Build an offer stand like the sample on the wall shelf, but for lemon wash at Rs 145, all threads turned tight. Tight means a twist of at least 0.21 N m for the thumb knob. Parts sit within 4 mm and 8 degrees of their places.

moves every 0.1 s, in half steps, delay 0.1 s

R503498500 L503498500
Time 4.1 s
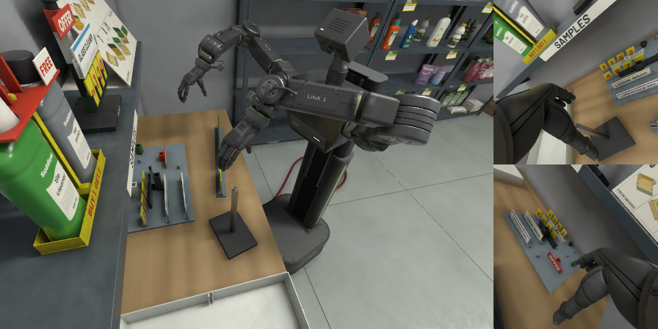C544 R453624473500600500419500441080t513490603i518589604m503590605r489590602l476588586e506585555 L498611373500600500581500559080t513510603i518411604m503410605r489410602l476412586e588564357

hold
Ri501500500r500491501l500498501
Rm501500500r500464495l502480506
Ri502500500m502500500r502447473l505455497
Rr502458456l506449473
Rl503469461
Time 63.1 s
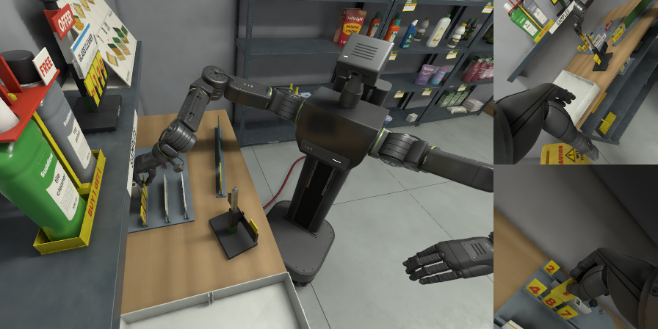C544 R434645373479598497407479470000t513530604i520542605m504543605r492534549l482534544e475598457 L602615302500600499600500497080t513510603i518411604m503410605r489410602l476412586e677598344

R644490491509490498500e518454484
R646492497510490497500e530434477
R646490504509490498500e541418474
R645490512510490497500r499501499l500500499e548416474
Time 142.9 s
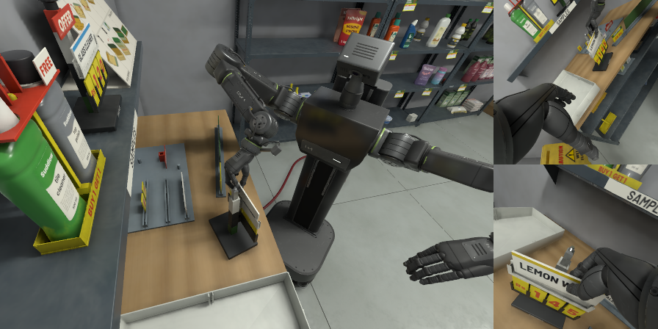C544 R502638367510596473411496455000t512530604i521542606m505543605r492536547l482535542e484581455 L603615302500600499600500497080t513510603i518411604m503410605r489410602l476412586e677598344

R503500498t503513495m500496498
R502500499
R501504502497500500500
R500506503
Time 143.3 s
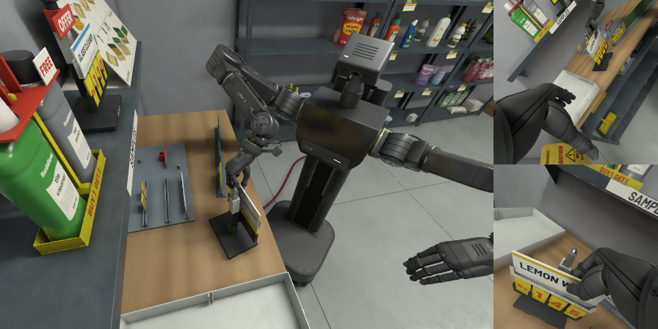C544 R503638366510596473411496455000t512530604i521542606m506543605r492536547l482535542e484581454 L603615302500600499600500497080t513510603i518411604m503410605r489410602l476412586e677598344

R498506504
R500504503499500498500
R500502503
hold
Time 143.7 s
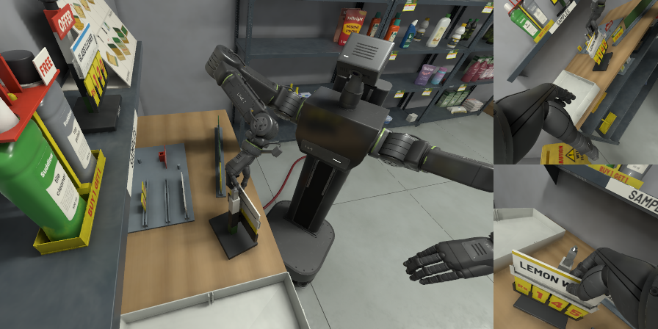C544 R503639367510595472411496455000t512530604i521542606m506543605r492536547l482535542e484581455 L603615302500600499600500497080t513510603i518411604m503410605r489410602l476412586e677598344

hold
R500504503
R500508503
R501510502
R501510502
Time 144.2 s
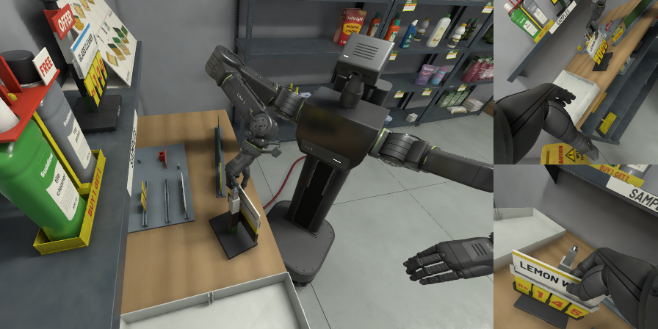C544 R503640367510595472411496455000t512530604i521542606m506543605r492536547l482535542e483582455 L603615302500600499600500497080t513510603i518411604m503410605r489410602l476412586e677598344

R501508502
hold
hold
hold
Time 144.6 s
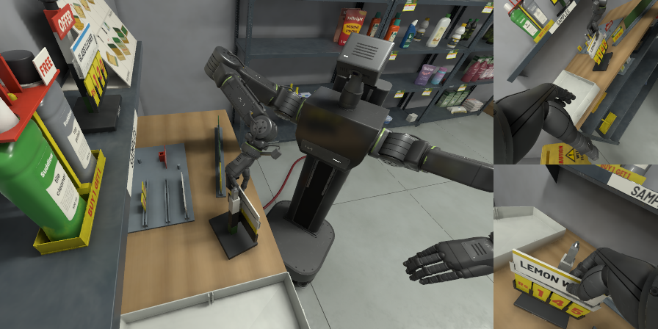C544 R503641367510595472411496455000t512530604i521542606m506543605r492536547l482535542e483582454 L603615302500600499600500497080t513510603i518411604m503410605r489410602l476412586e677598344

R501500502t503510497i498495498m499497499
R502500503t501503499i499498499m500499499
Rt500499500i500501500m500501500
R502500503t500499500i500502501
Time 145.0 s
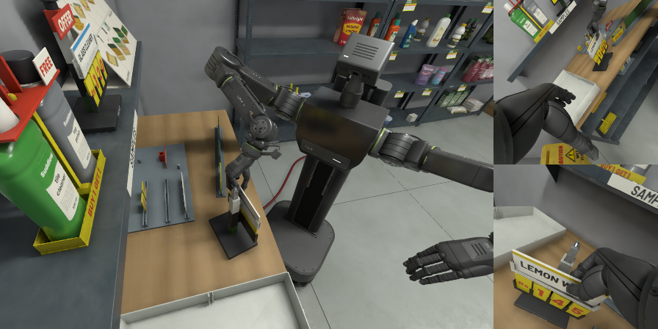C544 R503641367510595472411496455001t512528604i520541605m506544605r492536547l482535542e483582454 L603615302500600499600500497080t513510603i518411604m503410605r489410602l476412586e677598344

Rt500499500i501504501m500502500
R501498504t501499500i501505501m500503500
R500492503t501495500i501508500m500508500r500499501l500499501
R500482503t501491500i501515500m500511500l501498502
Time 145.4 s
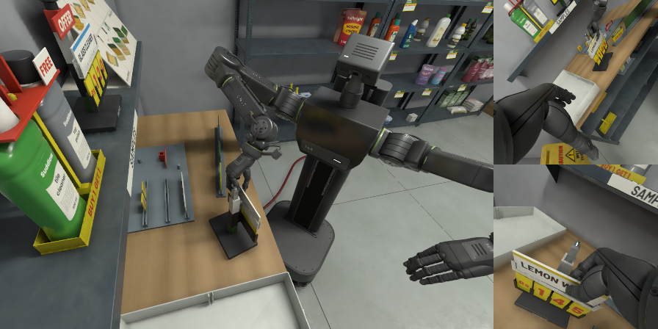C544 R503641367510595472411496455007t512526605i520545606m506547605r492536547l482535543e483582454 L603615302500600499600500497080t513510603i518411604m503410605r489410602l476412586e677598344

R500470503t500494500i500513500r500498505l500499503
R500464503t500498500i500508500r500499503l500499503
R500468503t500502500i499505500r500499506l500499505
R501478502i500503499
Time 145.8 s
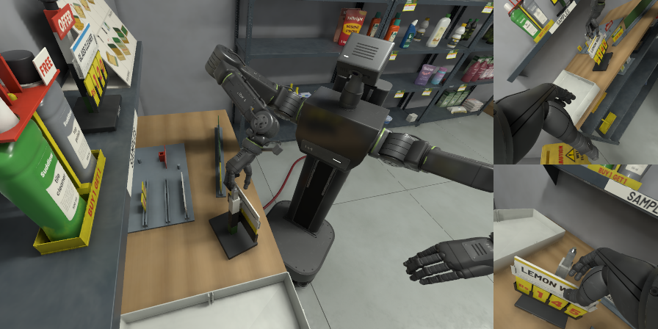C544 R503636367510595472411496455022t512521605i520556606m506556605r492534552l482533547e484581456 L603615302500600499600500497080t513510603i518411604m503410605r489410602l476412586e677598344

Ri500502499r500500504l501500503
Ri501500500
Ri500499500r500500501
hold
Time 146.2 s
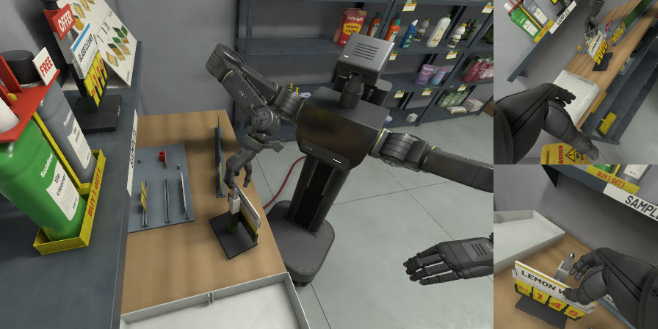C544 R504635367510595472411496455022t512522605i520557605m506556605r492534555l482533550e484580456 L603615301500600499600500497080t513510603i518411604m503410605r489410602l476412586e677598344

hold
R482490529508496494500t500495500i500505500m500506500e494504532
R462484552514490489500t500489500i500511500m500511500e484518568
R435486570513478487500t500489500i500511500m500511500e472544599
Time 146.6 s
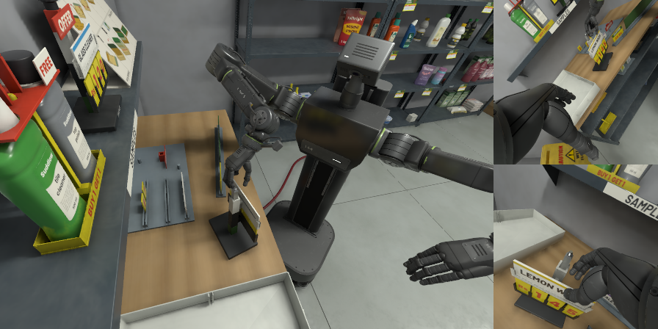C544 R501634370513596475412500453031t512518605i520562605m506562605r492534555l482533550e483581461 L603615301500600500600500497080t513510603i518411604m503410605r489410602l476412586e677598344

R418496570508466491500
R409508565502456496500
R407518556499452498500
R407522553497450500500
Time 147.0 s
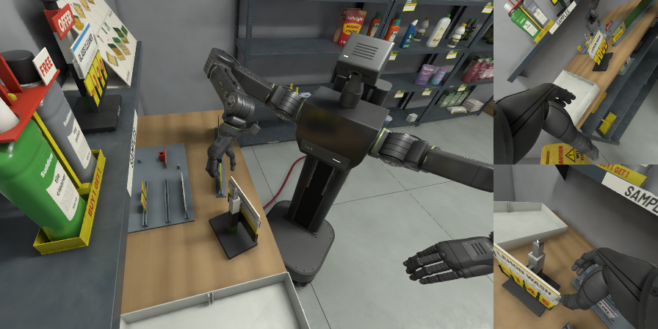C544 R487634381522596482424506435045t512511605i520568605m506568605r492534555l482533550e478594479 L602615302500600499600500497080t513510603i518411604m503410605r489410602l476412586e677598344

R407526553497450502500
R404528558496450505500
R400532564498450507500
R398536570499452508500
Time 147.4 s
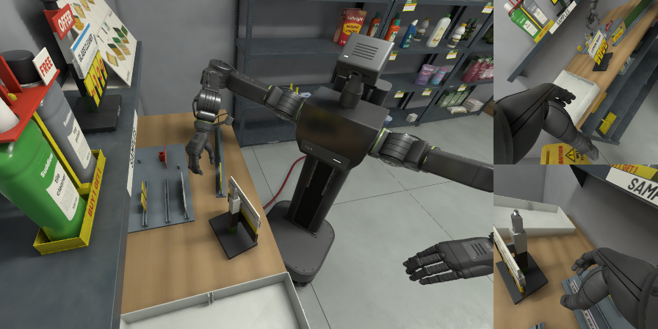C544 R471639391526596488447504416045t512511605i520568605m506568605r492534555l482533550e477608491 L602615302500600499600500497080t513510603i518411604m503410605r489410602l476412586e677598344

R397540573498452511500
R397544579501454514500
R398550580501456517500
R400554584502458519500
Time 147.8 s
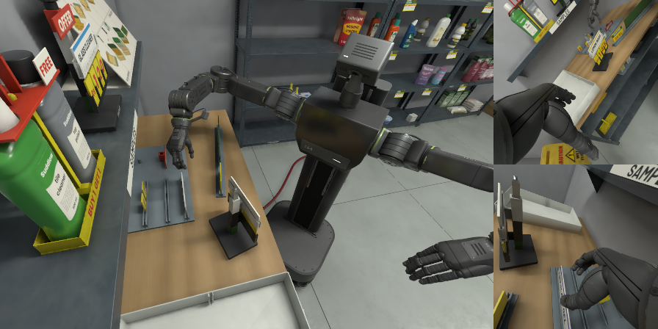C544 R453647404522597494471501404045t512511605i520569605m506568605r492534555l482533550e478615496 L602615302500600499600500497080t513510603i518411604m503410605r489410602l476412586e677598344

R403556584501462522500
R406556587503464523500
R406558587504466525500
R407558589504468525500
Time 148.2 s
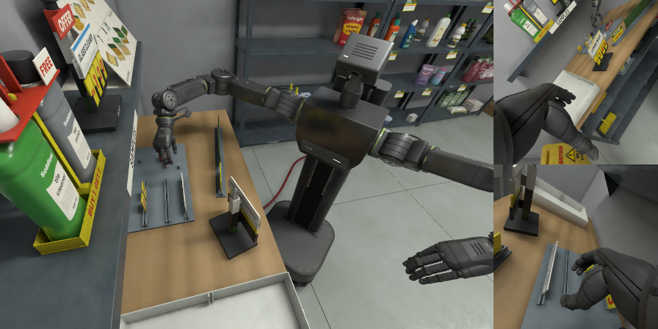C544 R436657418511599498492499400045t512511605i520569605m506568605r492534555l482533550e479618498 L602615302500600499600500497080t513510603i518411604m503410605r489410602l476412586e677598344

R410560589504468525500
R421558591501466522500
R435556590501464517500
R456548584498464511500
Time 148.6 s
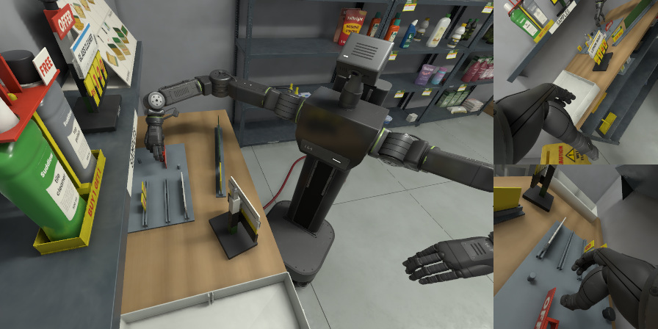C544 R422667433499600500512500401045t512511605i520569605m506568605r492534555l482533550e478619496 L602615302500600499600500497080t513510603i518411604m503410605r489410602l476412586e677598344

R473540573499468506500
R489526551500478503500
R495514529
R500504513501494502500
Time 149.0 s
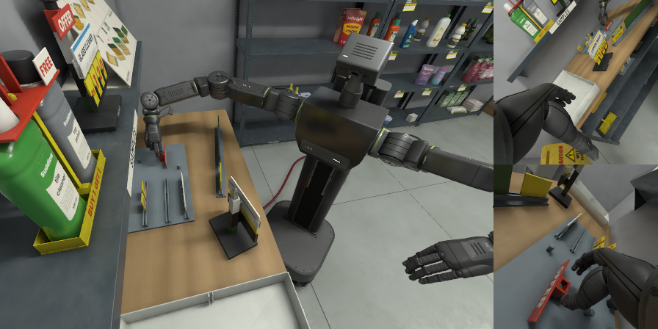C544 R418672443497600499526499404045t512511605i520569605m506568605r492534555l482533550e477620494 L602615302500600499600500497080t513510603i518411604m503410605r489410602l476412586e677598344

hold
hold
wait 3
R504498499
hold
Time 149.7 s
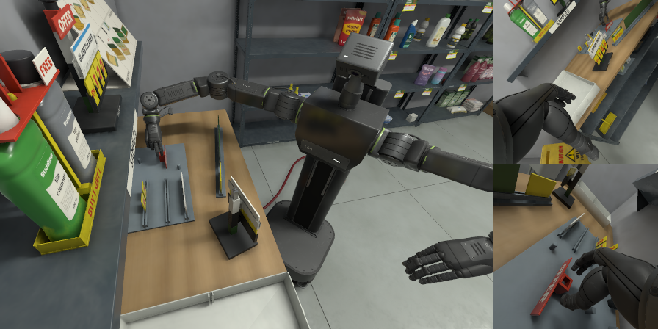C544 R418673444497600499527500404045t512511605i520569605m506568605r492534555l482533550e477620494 L602615302500600499600500497080t513510603i518411604m503410605r489410602l476412586e677598344

R504498499
hold
hold
hold
R502510499t500506500i500495500m500495500
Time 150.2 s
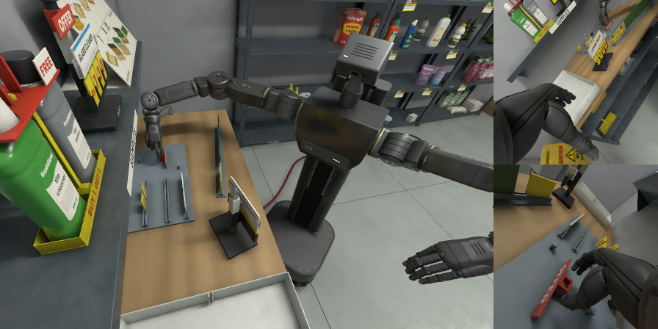C544 R418673443497600499527500404045t512511605i520569605m506568605r492534555l482533550e477620494 L602615302500600499600500497080t513510603i518411604m503410605r489410602l476412586e677598344

R503522498
R503530498i500495500m500495500
R502528499498502501500t500504500i500496500m500495500
R503522500t500504500i500496500m500495500
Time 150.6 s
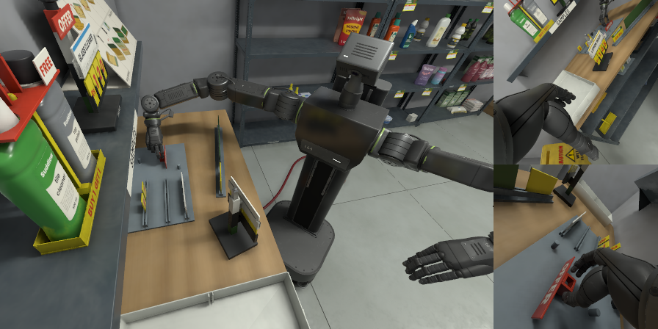C544 R418677443497600499527500404033t512517605i520563605m506562605r492534555l482533550e477621494 L602615302500600499600500497080t513510603i518411604m503410605r489410602l476412586e677598344

R503514500t500504500i500496500m500495500
Rt500505500i500496500m500495500
Rt500505500i500496500m500496500
Rt500505500i500496500m500495500
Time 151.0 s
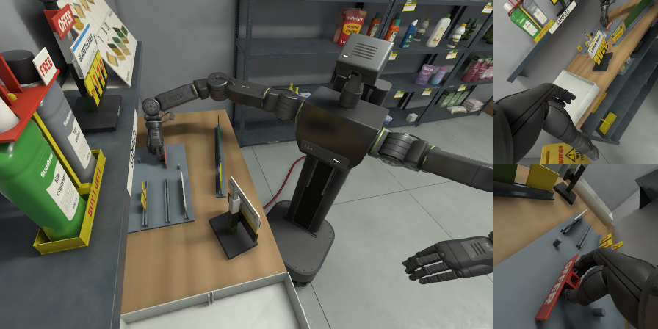C544 R418679443496600498527499404023t513522605i520558605m506557605r492534555l482533550e477621494 L602615302500600499600500497080t513510603i518411604m503410605r489410602l476412586e677598344

Rt500500499i500496500m499500500
Rt500499500i500496501m500501500
R501496502t500506499i499500500m500498499
R501488502t501512498i499499499m500495499r500500498l500500499
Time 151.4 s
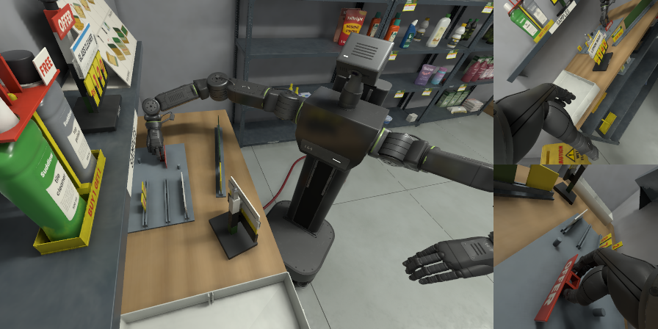C544 R418679443496600498527500404022t512521605i520555606m505556605r492534555l482533550e477621494 L602615302500600499600500497080t513510603i518411604m503410605r489410602l476412586e677598344

R501478502t501516496i499496498m500493498l500500498
R503462500t501513496r500500497
R504450499i500494498m500492497l501500498
R512438489503500500500t501512497r500500498l501500498
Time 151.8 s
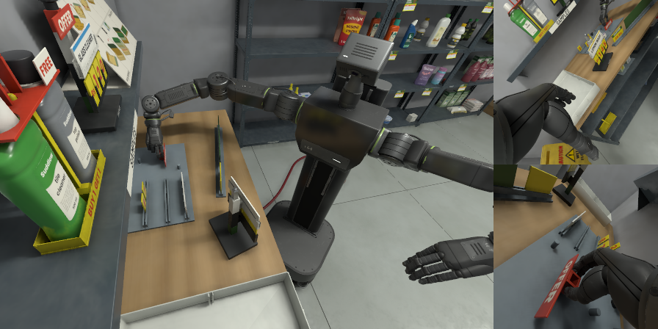C544 R418674443496600498527499404019t513524604i520556605m506556605r492534553l482533548e477620495 L602615302500600499600500497080t513510603i518411604m503410605r489410602l476412586e677598344

R522434473r500500498
R540442444498498501500
R558454415492498503500i499495499m499493498r500500498l500500498
R571460398489496506500
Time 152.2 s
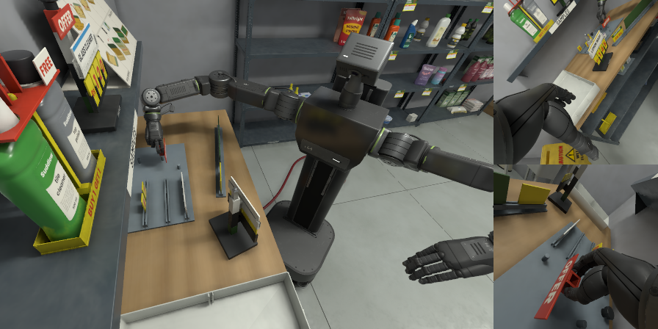C544 R423665435496600498527500404019t513523605i520556605m506555605r492534551l483533546e478619497 L602615302500600499600500497080t513510603i518411604m503410605r489410602l476412586e677598344

R577458391486496508500
R578448395486494508500r500501498l500501499
R579436399487492510500
R577424406488488511500
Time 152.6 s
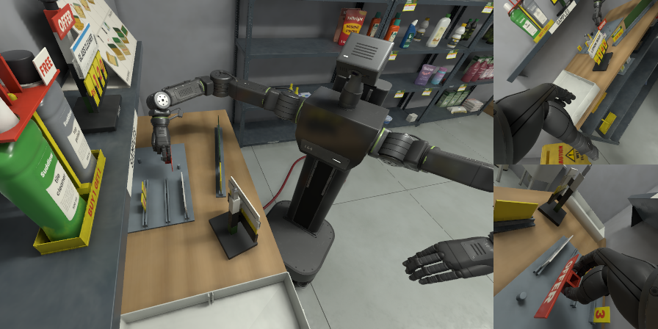C544 R436656417490599492530495405019t513524605i520556605m505556606r492534548l482534544e479619497 L602615302500600499600500497080t513510603i518411604m503410605r489410602l476412586e677598344

R578416411491486512500e491472472
R577412413493486510500r499501499l500501499e489464466
R577412416494488509500
R580414417496488505500
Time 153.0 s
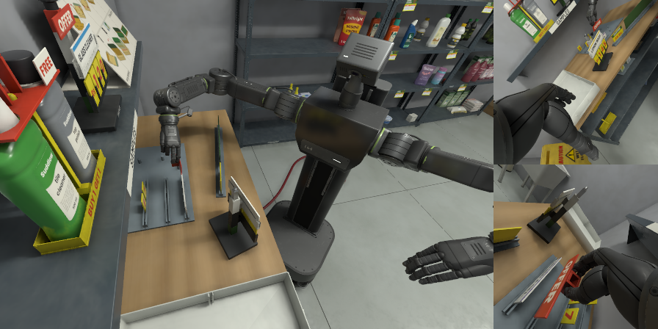C544 R448642401485598487538493408019t513524605i520556605m505556606r491535548l482535543e477614492 L602615302500600499600500497080t513510603i518411604m503410605r489410602l476412586e677598344

R580414417498488501500
R583416417502488496500
R583418417502488493500e495436421
R584422416506490491500e501430416
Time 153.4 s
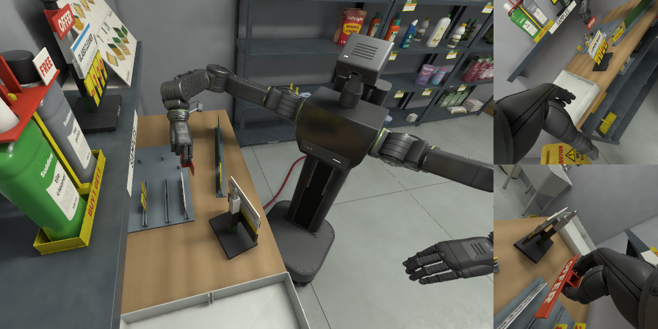C544 R462628386486598486544494410019t513524605i520556605m505556606r491535547l482535543e475605481 L602615302500600499600500497080t513510603i518411604m503410605r489410602l476412586e677598344

R585422417509492488500e507430407
R588422418511492484500e512436400
R588428418511492482500e518442398
R590444424511492484500e523450405
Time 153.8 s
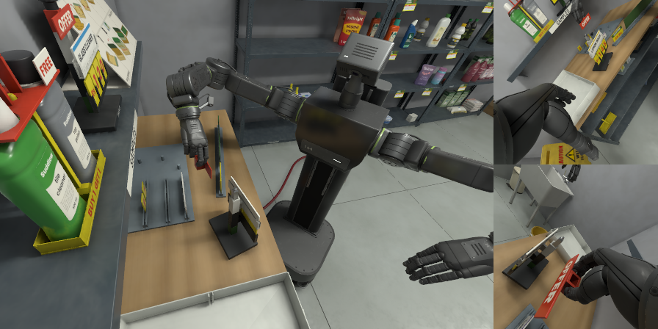C544 R476615372495600492548495412019t513524605i520556605m505556606r491535547l482535543e477594465 L602615302500600499600500497080t513510603i518411604m503410605r489410602l476412586e677598344

R591466431509494488500
R586494444506496495500
R578516458504498499500
R570530469502498503500
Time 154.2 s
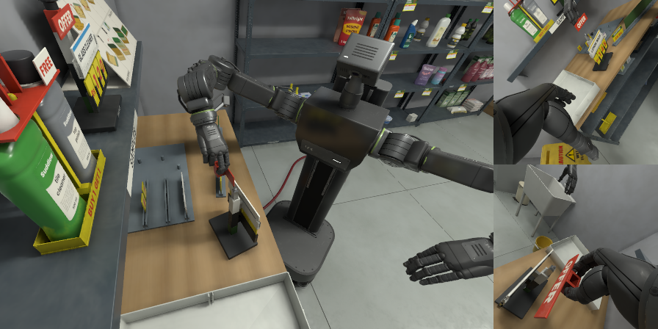C544 R491612361499600497550498414019t513524605i520556605m505556606r491535547l482535543e480588453 L603615301500600499600500497080t513510603i518411604m503410605r489410602l476412586e677598344

R560532477501500504500
R542524486501500504500
R524514492
hold
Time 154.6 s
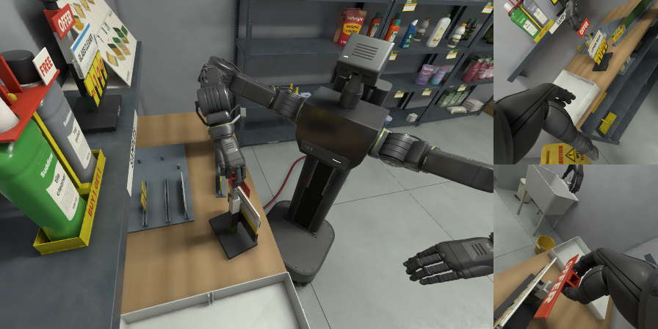C544 R499617358497600498551500414019t513524605i520556605m505556606r491535547l482535543e481588450 L603615301500600499600500497080t513510603i518411604m503410605r489410602l476412586e677598344

hold
Rt500512497m500492497r500501499
hold
hold
hold
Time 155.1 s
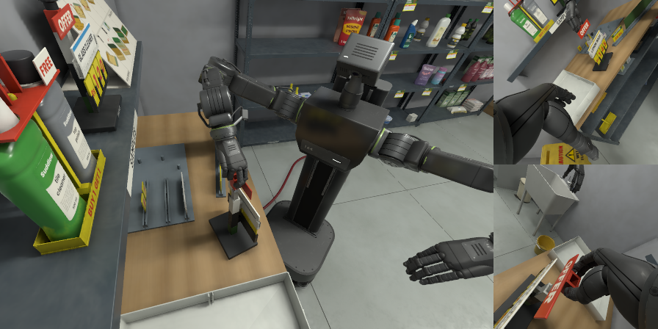C544 R499617358497600498551500414019t513523605i520556605m506555605r491536547l482535543e481588450 L603615302500600499600500497080t513510603i518411604m503410605r489410602l476412586e677598344

hold
R499500506
R498500507
hold
hold
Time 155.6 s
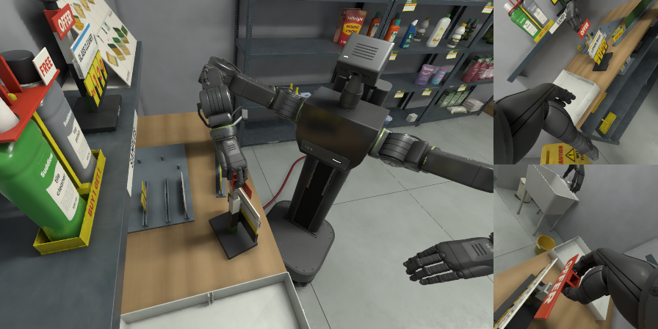C544 R499617358497600498551500414019t513523605i520556605m506555605r491536547l482535543e481588450 L603615302500600499600500497080t513510603i518411604m503410605r489410602l476412586e677598344

hold
hold
R501506502498500501500
R502514499
R502524499497498502500
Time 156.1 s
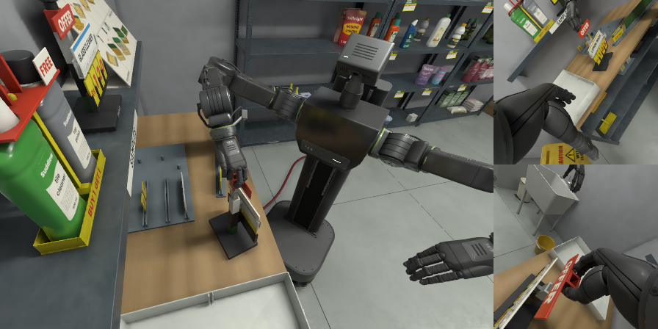C544 R499618358497600498551500414019t513523605i520556605m506555605r491536547l482535543e480589450 L603615302500600499600500497080t513510603i518411604m503410605r489410602l476412586e677598344

R500530500
R501538502
R501542504500500500500
R500540503
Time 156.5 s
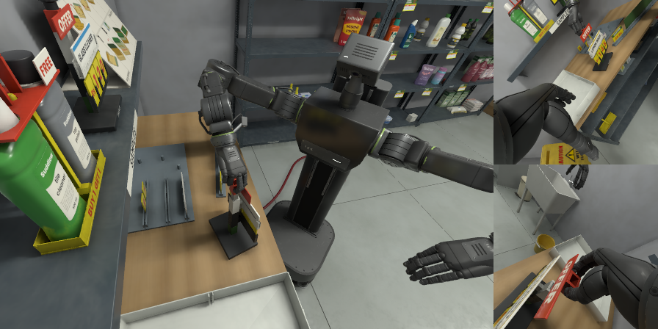C544 R499624357496600497551499414019t513523605i520556605m506555605r491536547l482535543e479591451 L603615302500600499600500497080t513510603i518411604m503410605r489410602l476412586e677598344

R501534504
R501522502
hold
R501504502
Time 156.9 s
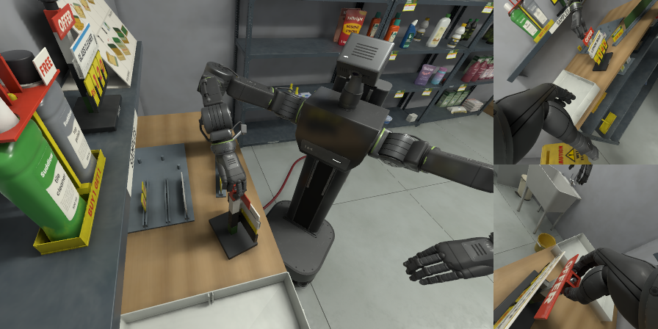C544 R499629357496600497551499414019t513523605i520556605m506555605r491536547l482535543e478593451 L603615302500600499600500497080t513510603i518411604m503410605r489410602l476412586e677598344

hold
R500500503
hold
hold
R500500503t500506499i500498500m499496499
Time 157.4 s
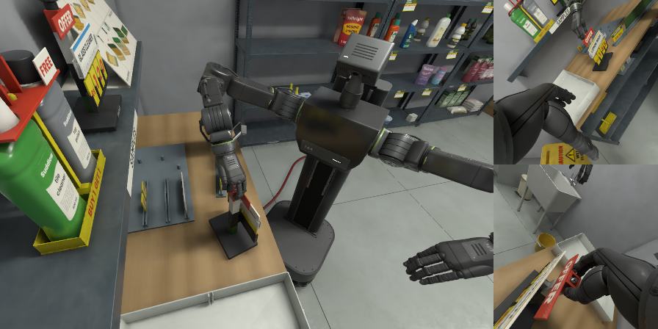C544 R499629357496600497551499414019t513523605i520556605m506555605r491536547l482535543e478593451 L603615302500600499600500497080t513510603i518411604m503410605r489410602l476412586e677598344

R500502503t500499500i500499500m500499500
Ri500501500m500501500
Rt500499500i500502500m500502500
Rt500499500i500503500m500503500
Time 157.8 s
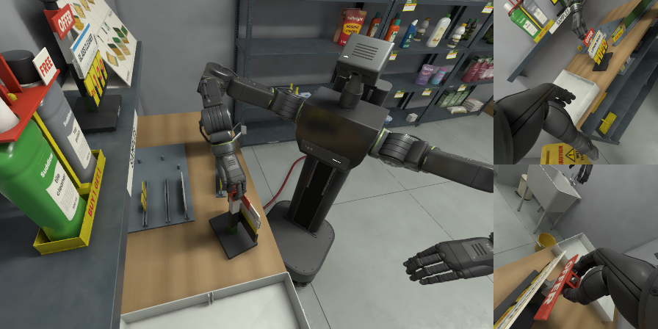C544 R499630357496600497551499414023t513521605i520557605m506557606r491536547l482535543e478593451 L603615302500600499600500497080t513510603i518411604m503410605r489410602l476412586e677598344

Rt500498500i500503500m500503500
R502494503t500492500i500508500m500508500r500499503l500499502
R502484503t500487500i500513500m500512500l501498503
R502464503t500487500i500512500m500512500r500498506l500498504e509480496
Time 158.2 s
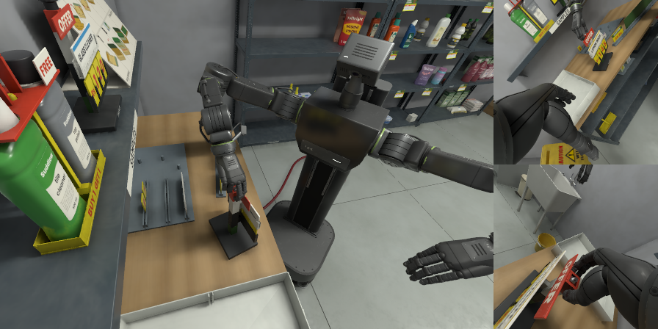C544 R499629357496600497551499414038t513514605i520565605m506565606r491535549l482534545e478593451 L603615302500600499600500497080t513510603i518411604m503410605r489410602l476412586e677598344

R498446504500504500500i500507500
R487434510498518497500r500500503
R473436518495538494500r500500502l500500501
R452456529494556492500r500500502l501500501
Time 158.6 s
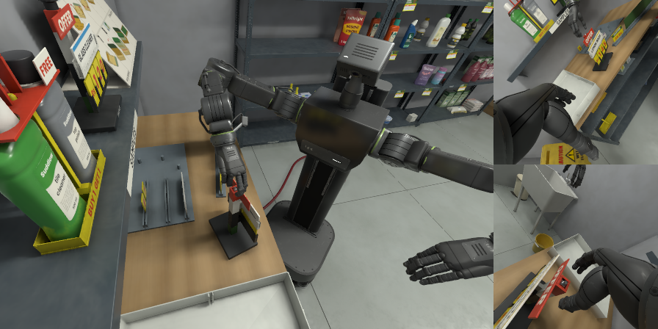C544 R498619358497600496543498410054t513506605i520572605m506572606r492534553l482533547e480589453 L603615301500600499600500497080t513510603i518411604m503410605r489410602l476412586e677598345

R433480541494568492500l501500501
R412506550494574495500t500501500l501500501e495498576
R395524557493576498500r500500501l500500502e495506576
R385536560493576500500e496512574
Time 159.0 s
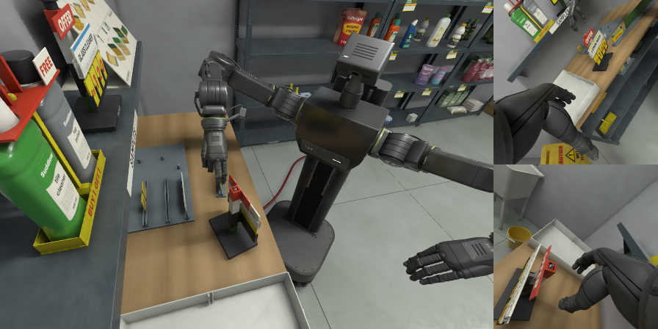C544 R484619365499600493503493400054t513506605i520572605m506572606r492534555l482533549e479588465 L603615302500600499600500497080t513510603i518411604m503410605r489410602l476412586e677598344

R382542563494576502500
R381544561495574504500e490534553
R381546561498574504500
R381548561498570504500
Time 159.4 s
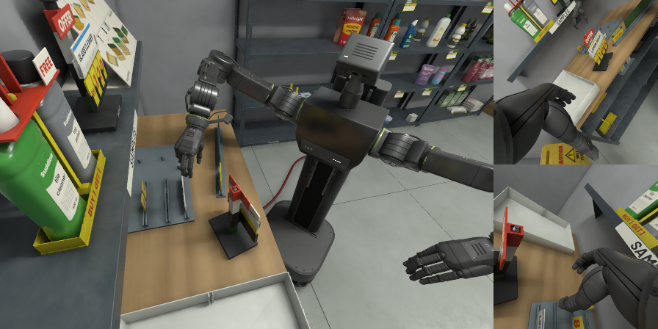C544 R464626375495599492461490409053t513506605i520572605m506572606r492534556l482533550e478593475 L603615302500600499600500497080t513510603i518411604m503410605r489410602l476412586e677598344

R381550561496568505500e488546527
R382552563496564505500e489544521
R382554563498560507500e489544516
R383556561499556506500e491542512
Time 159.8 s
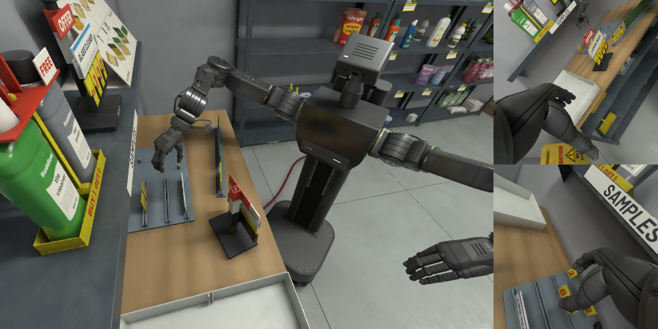C544 R444634385490599492430487430053t513506605i520572605m506572606r492534556l482533550e476600480 L602615302500600499600500497080t513510603i518411604m503410605r489410602l476412586e677598344

R385560560498550504500e492536506
R385564560498546504500
R386564559496542505500
R388568561496536505500
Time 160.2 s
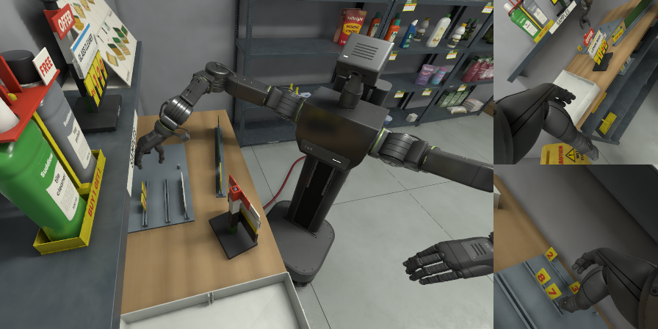C544 R424645395486599494413485452053t513506605i520572605m506572606r492534556l482533550e475606481 L602615302500600499600500497080t513510603i518411604m503410605r489410602l476412586e677598344

R389570559496532505500
R389572559498528504500
R389572559498528504500
R391572558496526505500
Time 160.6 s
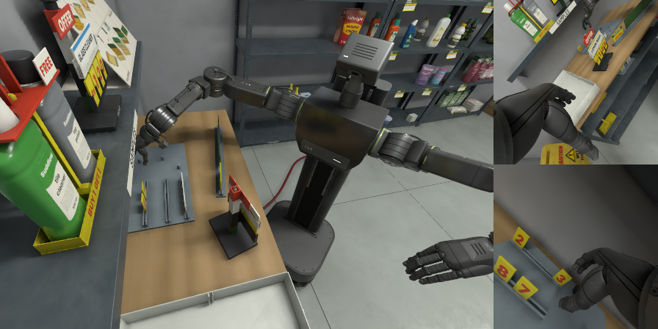C544 R405657405484599495406483469053t513506605i520572605m506572606r492534556l482533550e474611480 L602615302500600499600500497080t513510603i518411604m503410605r489410602l476412586e677598344

R392572557498524507500
R400568551498520504500
R410564544501516502500
R426554531502510499500
